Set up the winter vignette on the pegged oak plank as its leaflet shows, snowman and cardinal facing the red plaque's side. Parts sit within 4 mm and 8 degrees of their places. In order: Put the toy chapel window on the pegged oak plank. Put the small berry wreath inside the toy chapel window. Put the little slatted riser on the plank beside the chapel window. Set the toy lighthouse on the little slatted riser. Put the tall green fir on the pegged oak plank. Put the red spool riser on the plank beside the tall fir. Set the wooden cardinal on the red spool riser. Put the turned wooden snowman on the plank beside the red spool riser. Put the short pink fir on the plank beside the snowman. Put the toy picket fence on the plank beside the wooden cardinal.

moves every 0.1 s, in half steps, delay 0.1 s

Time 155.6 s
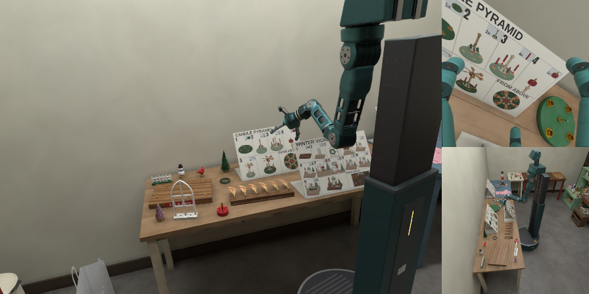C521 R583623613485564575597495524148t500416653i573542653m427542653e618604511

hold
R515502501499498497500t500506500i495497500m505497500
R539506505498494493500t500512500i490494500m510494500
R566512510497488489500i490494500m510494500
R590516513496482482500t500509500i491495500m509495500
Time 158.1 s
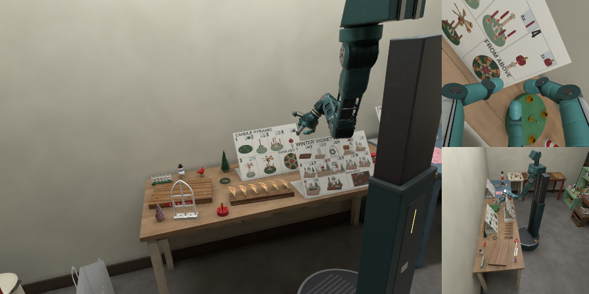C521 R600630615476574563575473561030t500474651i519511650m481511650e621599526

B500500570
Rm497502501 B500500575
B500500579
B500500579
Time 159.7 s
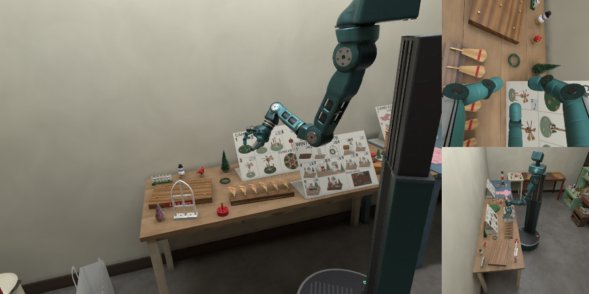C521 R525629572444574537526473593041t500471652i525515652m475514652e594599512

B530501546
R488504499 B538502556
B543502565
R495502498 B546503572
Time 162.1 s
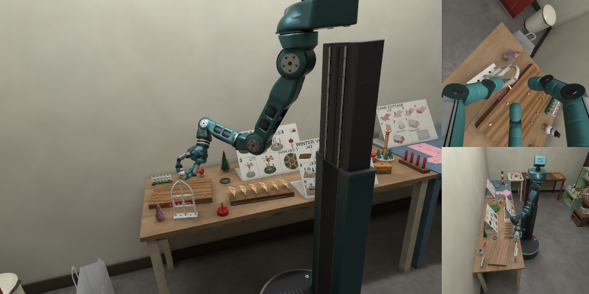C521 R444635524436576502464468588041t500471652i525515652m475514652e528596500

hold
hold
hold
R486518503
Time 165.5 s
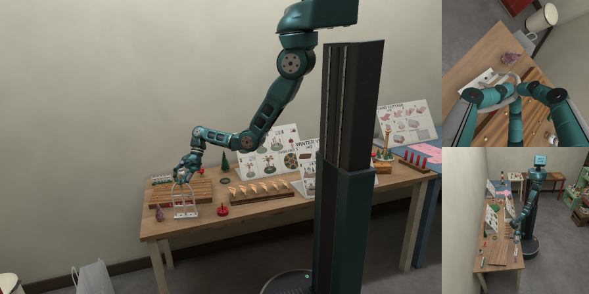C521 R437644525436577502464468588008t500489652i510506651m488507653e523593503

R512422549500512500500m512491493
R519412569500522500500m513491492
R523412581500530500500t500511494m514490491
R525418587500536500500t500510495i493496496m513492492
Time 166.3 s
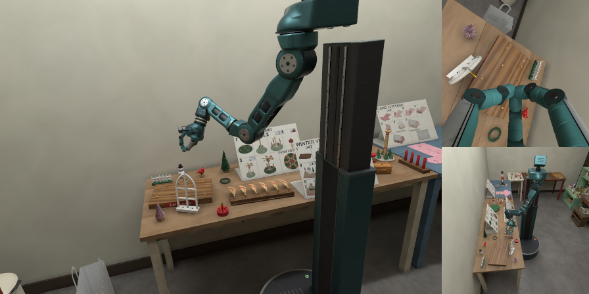C521 R445613554441577525499468595000t500491652i505503649m492504651e523588514

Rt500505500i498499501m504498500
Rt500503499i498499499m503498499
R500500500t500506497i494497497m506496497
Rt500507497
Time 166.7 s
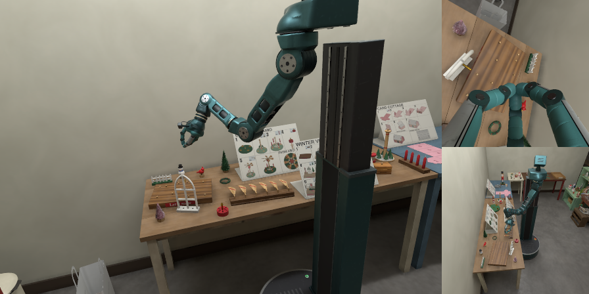C521 R445611556442577528504468595000t500492654i508504653m493504654e523587515

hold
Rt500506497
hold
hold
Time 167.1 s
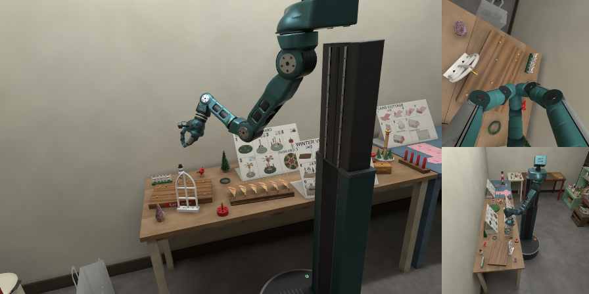C521 R445611557442577528503468595000t500493654i507504653m493504653e523587515

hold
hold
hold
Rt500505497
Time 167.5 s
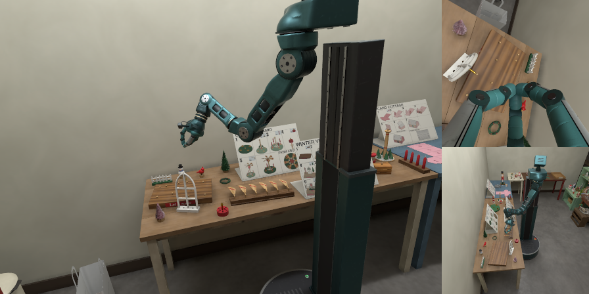C521 R445611557442577528503468595000t500493653i507504653m493504653e523587515

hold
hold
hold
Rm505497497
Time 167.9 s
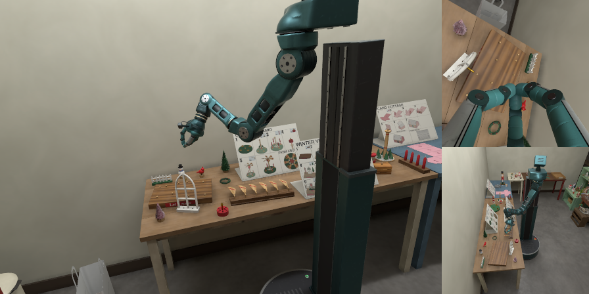C521 R445611557442577528503468595000t500493653i507504653m493504653e523587515

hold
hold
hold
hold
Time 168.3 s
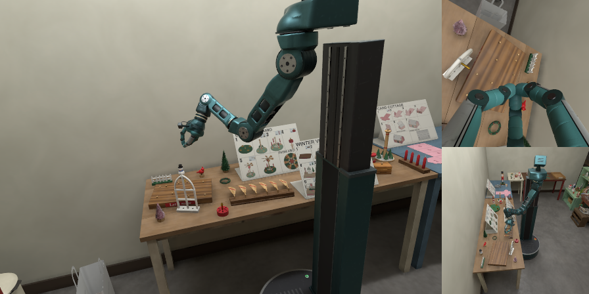C521 R445611557442577528503468595000t500493653i507504653m493504653e523587515

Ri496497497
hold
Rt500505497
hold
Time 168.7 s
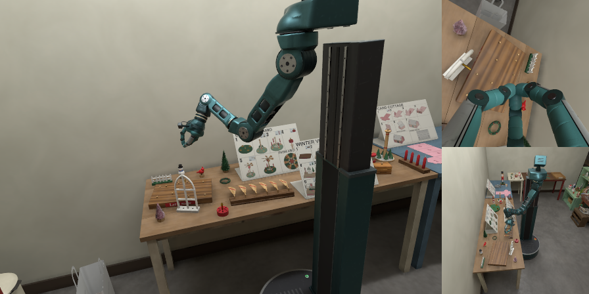C521 R445611557442577528503468595000t500493653i507504652m493504653e523587515

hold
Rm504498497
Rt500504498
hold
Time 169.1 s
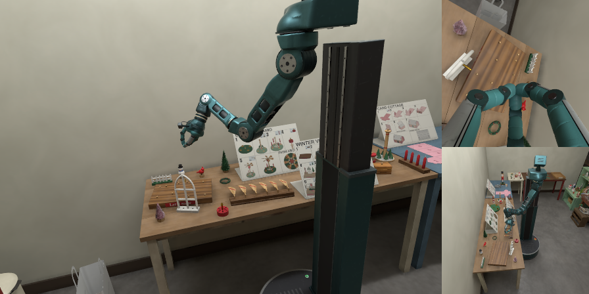C521 R445611557442577528503468595000t500493653i507504652m493504653e523587515

Ri496498498
R502508492500498500500t500502498i498499498m502499498
R505522478500494500500t500492500i507504500m493504500
R506542460500486500500t500483500i516509501m484509501
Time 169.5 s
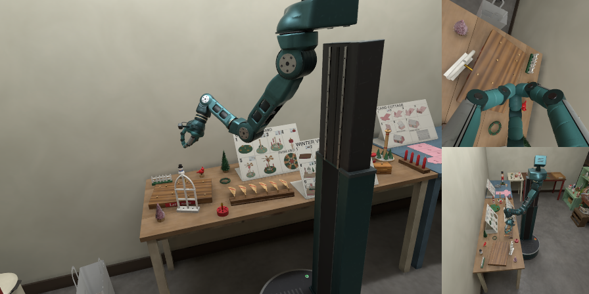C521 R446613555442577527502468595002t500491652i508505652m492505652e524589513

R508558444500478500500t500479500i518511501m482511501
R508570438500474500500t500484500
R506572440500474500500i507504500
R500566452500480500500
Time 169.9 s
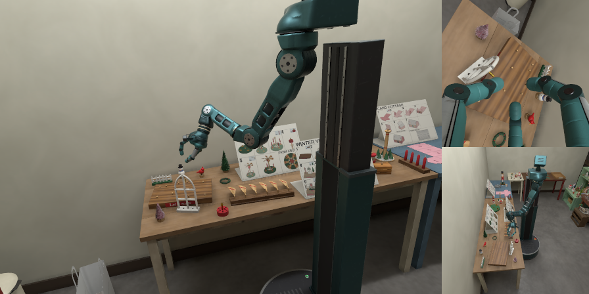C521 R447627542438577516485468594042t500471653i525514653m475515653e528594507

R493554468500488500500
R493534484t500501500m500500499
R496516492m501499500
Ri499500500
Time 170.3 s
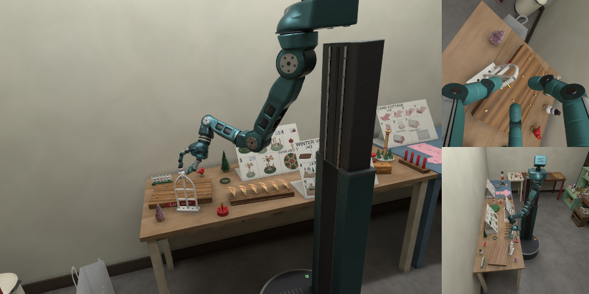C521 R446635537437577513480468593043t500471653i526515653m474515652e529595504

hold
hold
hold
R484518505
R470536509500498500500
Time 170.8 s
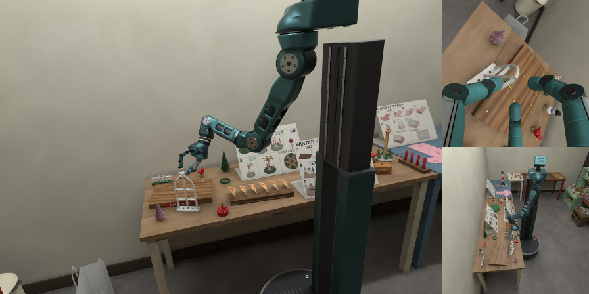C521 R446635537437577513480468593041t500471653i525514652m475514653e529595504

R468540509
R472532507t500503500i498499500m503498500
R480524503t500505500i496497500m505497500
R488516502t500505500
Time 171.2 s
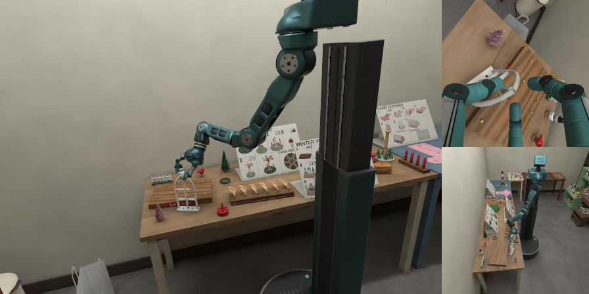C521 R439644539437577512479468592037t500473653i524514653m477513653e523591507

R494508502t500502499i498499499m503498498
Rt500506498i492496497m508495496
Rt500502499i498499499m503499499
Rt500504499i495497499m505497499
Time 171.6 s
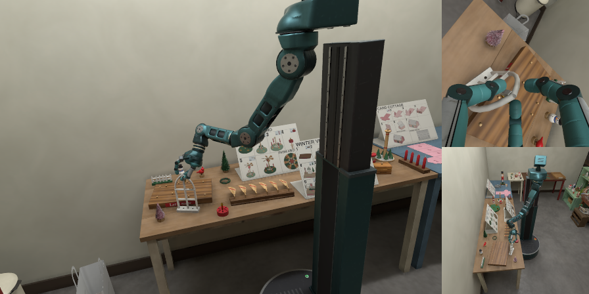C521 R438645539437577513479468592024t500479651i518510651m484509650e522591508

Rt500501501i500500502m500500502
Rt500502501i499499501m501499501
Rt500502501i498499501m502499501
Rt500504501i496498501m503498501
Rt500504500m503498500
Rt500505500i496498500m504498500
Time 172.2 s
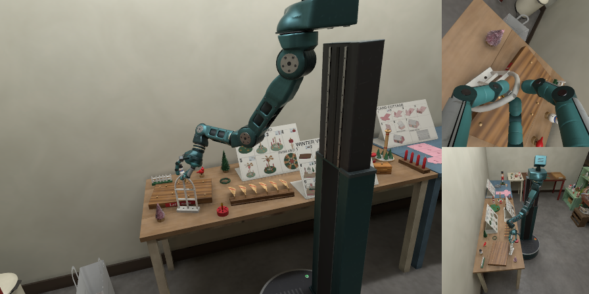C521 R438645539437577513479468592018t500482653i515509653m486508653e522591508

Rt500505500i495497500m505497500
Rt500505500i495497499
Rt500499500i495497500m500500499
Rt500504498i495497497m505497497
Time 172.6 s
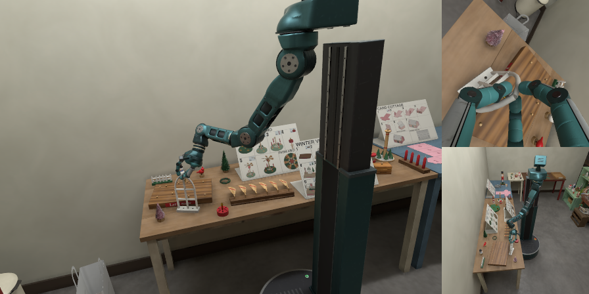C521 R438644539437577513479468592011t500485653i511506654m488507653e522591508

Rt500509495i489494493m512493493
Rt500513494i487492491m515491491
Rt500510495i490494493m512493493
Ri491495495m511493494
hold
Ri490494494m512493493
hold
Rt500510495m512492493
R500496500t500511495m513492493
R504472508i489493493m513491492
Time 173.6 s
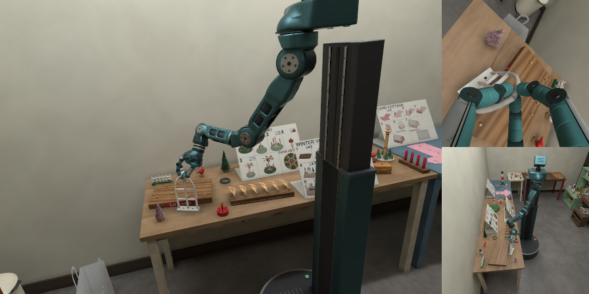C521 R438644539437577512479468592007t500487652i509505652m490506652e522591508

R507444522500502500500t500511494m513491491
R514420545500512500500m513491491
R523408565500524500500t500512494i488493493m514490491
R529406579500532500500t500513493i487492492m515489490
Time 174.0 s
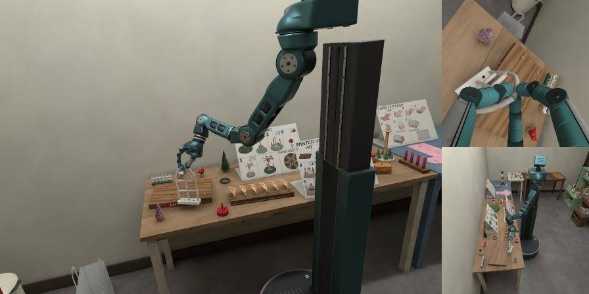C521 R441629548438577518488468594007t500487652i509505651m490506652e523590511

R531410583500538500500m515489490
R531416585500542500500i488493492m515489490
R533420587500546500500i488493493m515489490
R537422588500550500500m515489490
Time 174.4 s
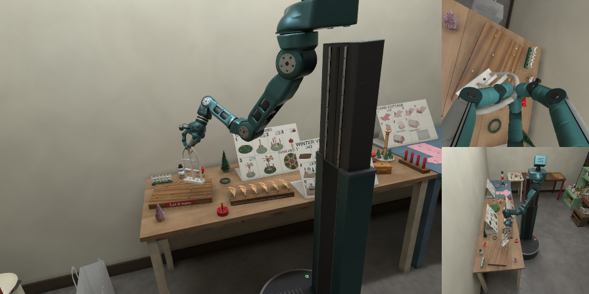C521 R448611567447577535517468593006t500487652i508505651m490506652e523586518

R541422586500552500500m515489490
R545422584500556500500i489493493m515489490
R547424582500556500500m515488490
R551422582500558500500i492495495m514488490
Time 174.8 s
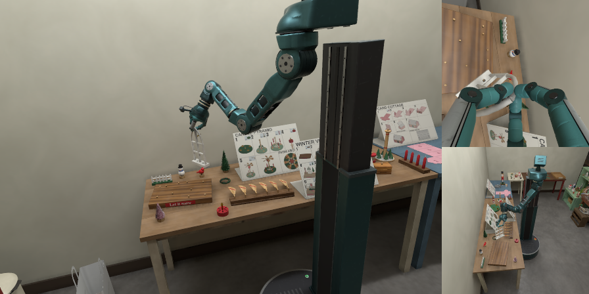C521 R458594586465577553552469580004t500488652i506504650m490506652e522580526

R553422580500558500500m514488490
R555424580500558500500t499513493m514488490
R557424578500556498500t499513493m514488490
R557424578500554498500t499513493m514487489
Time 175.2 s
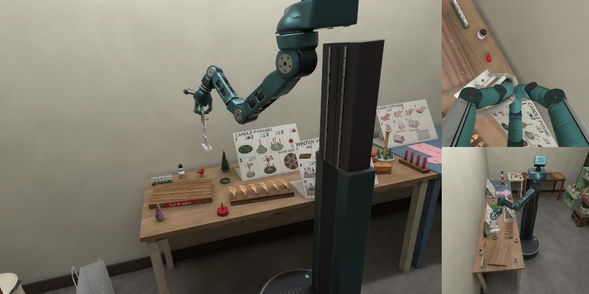C521 R471578604490578562580469551004t500488652i506504650m490506652e520570535

R559424578502552500500t499513493m514487489
R561424577502550500500t499513494i493495496m514487490
R563424577500548500500t499513493m513487490
R563424577500542500500t499513493m513487490
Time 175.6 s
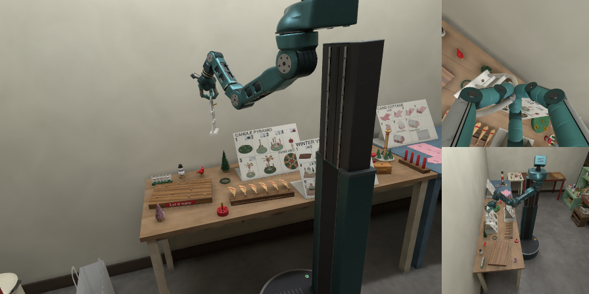C521 R484562620514578561593469518004t500488652i507504650m490505652e519554545

R563426575502536500500t499513493m513487490
R557434566502530500500t499513493i493496496m513487490
R548444554502522500500t499512493m513487490
R529468531500512500500t499513493m513487490
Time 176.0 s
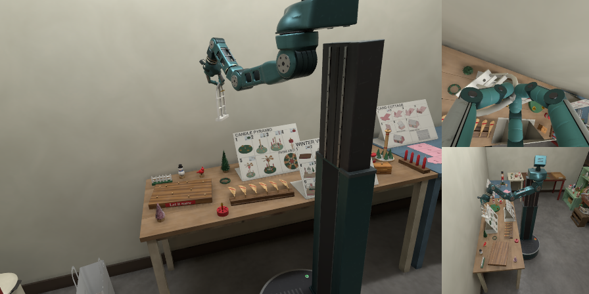C521 R497548635528577557595469496004t500488652i507504651m490506652e522536553

R510488510t499513493i494496496m513486490
Rt499513493m513486490
Rt499513493m513486490
Rt499513493i494496497m513486490
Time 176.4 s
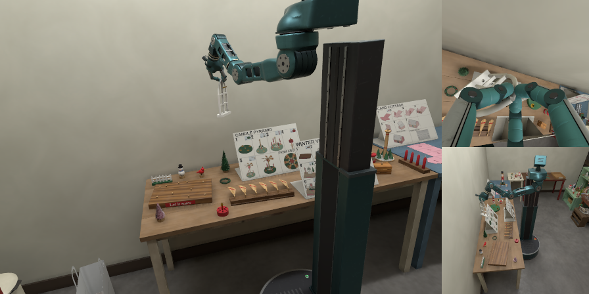C521 R498547636529578556595469495004t500488652i507504650m490506652e523533554

Rt499513493i495496497m513486490
Rt499513493m513486490 B502500501
Rt499513493m513486490 B507500503
Rt499513493i495497497m513486490 B514500505
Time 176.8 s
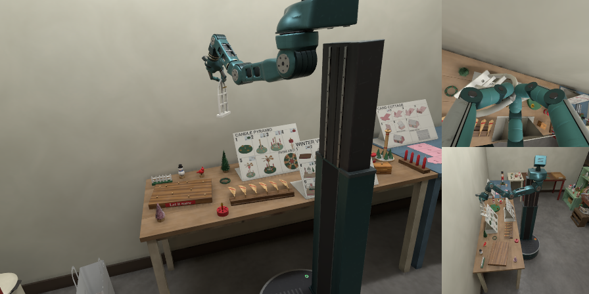C521 R497547636528578556595469495004t500488652i507504651m490505652e521533553

Rt499513493m513486489 B521500509
Rt499513493m513485489 B529500512
Rt499513493i496497498m513485490 B536501515
Rt499513493m513485490 B543501517
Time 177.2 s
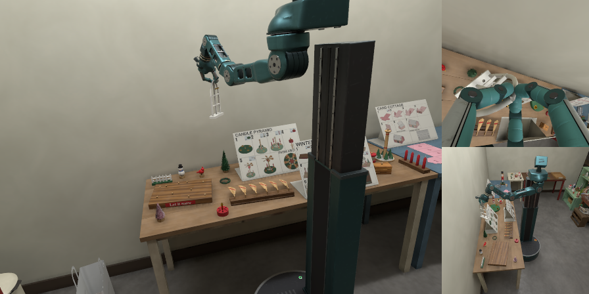C521 R481547631526578557595469498004t500488652i507504651m491505651e508533549

Rt499513493m513485490 B549501519
Rt499513493i496497498m513485489 B554501520
R496498498t499513493i496497498m513485489 B559501523
Rt499513493i496497498m513485489 B563501524
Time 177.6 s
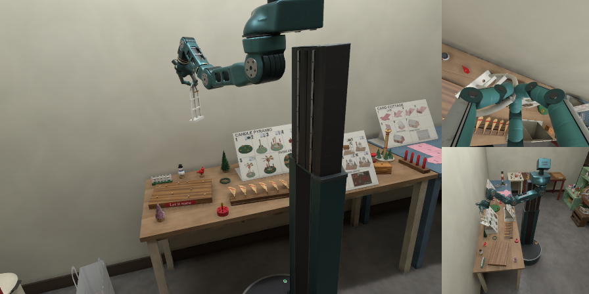C521 R449547620523578559595469504004t500488652i507504651m490506652e482533540

Rt499513493i496497498m513485489 B567502526
R497500495t499513493i496497498m513485489 B569502528
Rt499513493i496497498m513485489 B571502528
Rt499513493i497498498m513485489 B572502527
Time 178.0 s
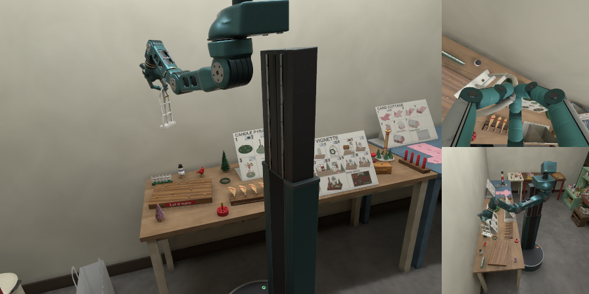C521 R409547602518578561594469512004t500488652i507504651m491505652e448533525

Rt499513493m513485489 B574502529
Rt499513493m513485489 B573502528
Rt499513493m513485489 B572502528
Rt499513493m513485490 B569502527
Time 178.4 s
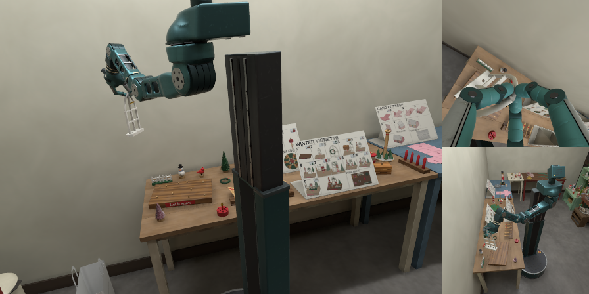C521 R369547580513577562593469520004t500488652i507504651m491505651e415533507

Rt499513493m513485490 B568502526
Rt499513493m513485490 B564502524
Rt499513492m513485489 B560501523
Rt499513493m513485489 B555501521
